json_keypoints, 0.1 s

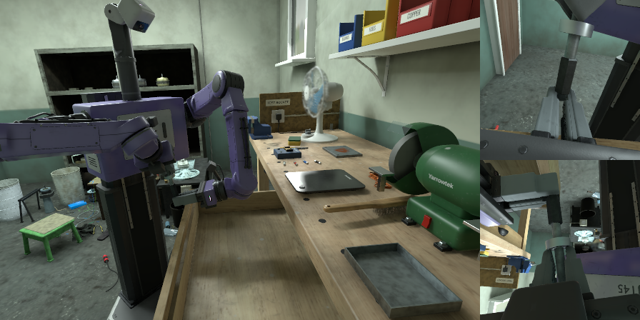R 301 -53 259, -46 60 -65, -66 -72 -20, 17. L 319 -42 157, -71 -68 -18, -68 73 -4, 10. Camera 933 -440 501, -63 72 -30, 76 65 -4
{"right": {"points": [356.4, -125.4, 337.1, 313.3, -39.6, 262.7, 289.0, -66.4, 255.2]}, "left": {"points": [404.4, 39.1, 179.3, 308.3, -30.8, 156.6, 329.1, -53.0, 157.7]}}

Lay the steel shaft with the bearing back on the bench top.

{"right": {"points": [356.1, -122.7, 325.3, 314.4, -38.1, 248.9, 290.2, -64.7, 241.4]}, "left": {"points": [402.8, 36.3, 185.2, 309.7, -37.6, 166.1, 323.3, -52.3, 167.0]}}
